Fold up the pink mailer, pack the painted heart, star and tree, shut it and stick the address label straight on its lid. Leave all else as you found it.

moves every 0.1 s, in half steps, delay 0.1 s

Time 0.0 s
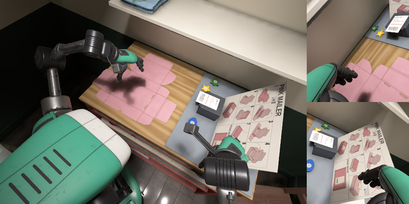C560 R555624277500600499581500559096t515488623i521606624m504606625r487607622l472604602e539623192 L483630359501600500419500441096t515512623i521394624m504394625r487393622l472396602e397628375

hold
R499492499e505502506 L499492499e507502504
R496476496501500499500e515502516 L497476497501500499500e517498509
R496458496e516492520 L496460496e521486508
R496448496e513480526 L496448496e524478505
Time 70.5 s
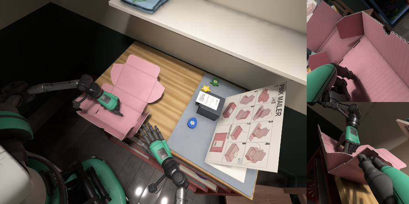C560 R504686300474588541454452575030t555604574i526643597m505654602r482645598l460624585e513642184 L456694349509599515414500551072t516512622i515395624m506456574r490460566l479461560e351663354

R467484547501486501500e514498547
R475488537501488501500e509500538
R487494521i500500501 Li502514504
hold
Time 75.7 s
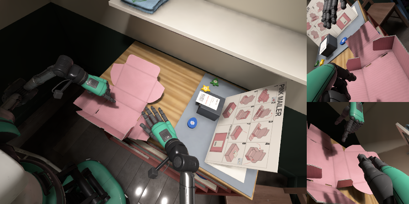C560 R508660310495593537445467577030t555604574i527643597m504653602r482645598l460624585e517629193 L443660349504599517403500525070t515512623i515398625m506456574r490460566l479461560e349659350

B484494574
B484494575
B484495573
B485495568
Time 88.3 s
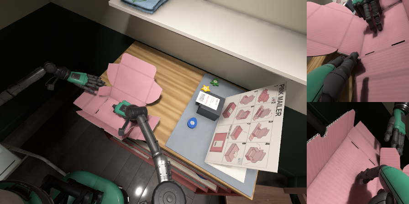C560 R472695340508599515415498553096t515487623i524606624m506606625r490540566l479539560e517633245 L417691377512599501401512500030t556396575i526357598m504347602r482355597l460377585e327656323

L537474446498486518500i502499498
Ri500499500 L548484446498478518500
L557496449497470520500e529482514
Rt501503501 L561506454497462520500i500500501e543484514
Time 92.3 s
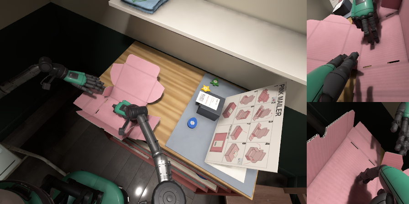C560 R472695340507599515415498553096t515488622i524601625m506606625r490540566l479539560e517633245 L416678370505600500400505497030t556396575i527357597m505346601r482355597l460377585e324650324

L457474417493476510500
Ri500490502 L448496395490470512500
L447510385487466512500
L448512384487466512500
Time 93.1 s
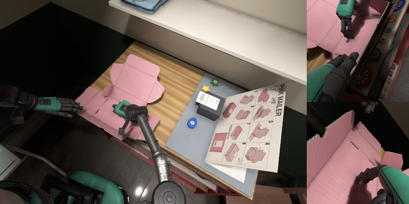C560 R472695340507599515415498553096t515488623i523601625m506606625r490540566l479539560e517633245 L395678324492599487412486454030t556396575i527357597m505346601r482355597l460377585e295644309

Ri500490502 L484562460493488507500e482500481
L495570486
L500558500m499501501
Rt502503500i502490502 L503534506
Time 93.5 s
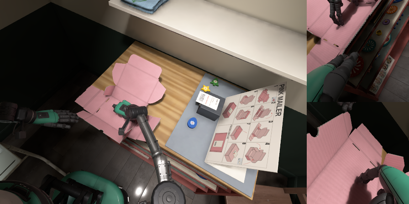C560 R472695340508599515416498554096t515489623i521600626m506606625r490540566l479539560e517633245 L392690318491598484415484449028t556396575i527357597m506350605r482355597l460377585e292645305

L505512509
Ri503491502 Lm497496496
Rt503503501i504491502 Lm497495495
Rt502504501 Lm496494494
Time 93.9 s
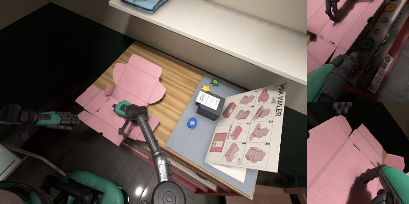C560 R472695340508599515416498554096t515488622i521600626m506606625r490540566l479539560e517633245 L392692318490598483415483450027t556396575i527357597m506351607r482355597l460377585e292645305

Rt502504501i505491502 Lm496494493
hold
Lm496491490
Ri505491502 Lm496492491
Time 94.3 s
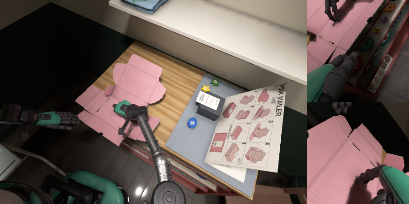C560 R472695341508599515416498554096t516489622i522600626m506606625r490540566l479539560e517633245 L392692318490598483415483450028t556396575i527357597m505351607r482355597l460377585e292645305

Lm496491490
hold
Rt501504501i505491502
Lm497490486
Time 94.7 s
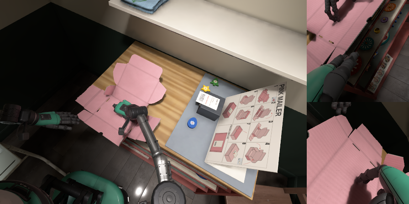C560 R472695341508599515416498554096t516488622i522599626m506606625r490540566l479539560e517633245 L392692318490598483415483450028t556396575i527357597m504349606r482355597l460377585e292645305

Ri506492502 L505500509m497489485
Rt500504501 Lm498490486
Lm499492489
Ri505494501 Lm500493489
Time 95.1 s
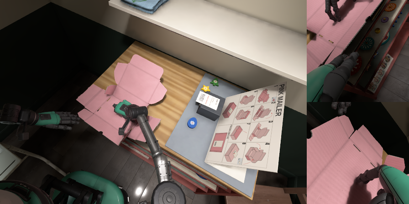C560 R472695341507599516416498554096t516489622i523598627m506606625r490540566l479539560e517633245 L392691318490598483415483450031t556396575i527357597m501345600r482355597l460377585e292645305

Lm501493489
Rt500504500i505495500 Lm502495492
Ri505496501
Lm502495493
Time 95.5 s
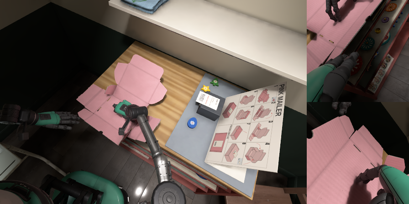C560 R472695341507599515416498554096t516489622i524599626m506606625r490540566l479539560e517633245 L392691318490598484416483449031t556396575i527357597m502345599r482355597l460377585e292645305

Rt500503500i505495501 Lm503498497
hold
Rt501502501 Lm501501502
Lm500502504
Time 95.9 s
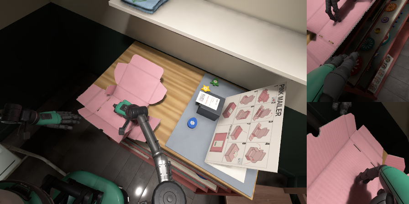C560 R472695341507599515416498554096t516489622i525600626m506606625r490540566l479539560e517632245 L393692318490598483415482450032t556396575i527357597m505343596r482355597l460377585e293645306

Rt500503501i503494502 Lm499503505
Ri503493501 Lm499504505
Ri503494501
Ri503495501
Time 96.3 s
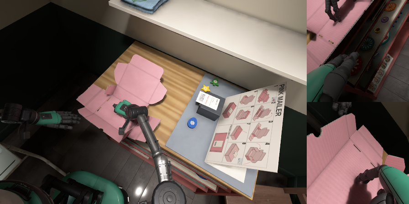C560 R472695341507599515416498554096t516489622i524599626m506606625r490540566l479539560e517633245 L393692318489598483415482450030t556396575i527357597m504347602r482355597l460377585e293645306

Ri502494501
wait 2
Ri502492502
Ri502491502
hold
Ri502493501
hold
Ri502492502
Ri502492502 L504498510
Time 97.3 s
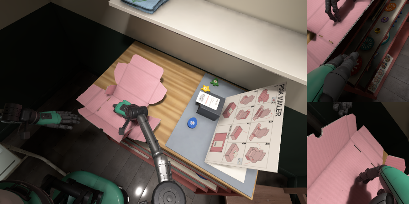C560 R472695341507599515416498554096t515489622i523599626m506606625r490540566l479539560e517633245 L393692318489598483415482450030t556396575i527357597m504347602r482355597l460377585e293645306

L509488533497502503500
L514480553497504506500
L518476560497504506500
Rt501503500 L519476561498504507500
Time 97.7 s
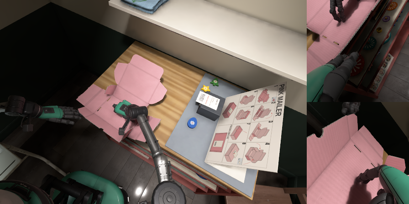C560 R472695340507599515416498554096t515489622i523599626m506606625r490540566l479539560e517633245 L395688327486597482415479452030t556396575i527357597m504347602r482355597l460377585e298647310

L524476560497504508500
Ri502493501 L531474556495502513500
L540470548494500514500m500499500
Rt502502501 L548470537494500517500
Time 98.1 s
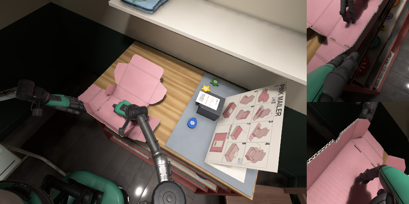C560 R472695341507599515416498554096t515490622i523599626m506606625r490540566l479539560e517633245 L401682338478595478416470455029t556396575i527357597m504348603r482355597l460377585e311647319

Ri502492502 L557472517492500518500m500499499
Ri503493502 L564474498494500517500i500499499m500499498e587482537
L561482481495500515500m500498497
L552492468495500515500i501498498m500497497
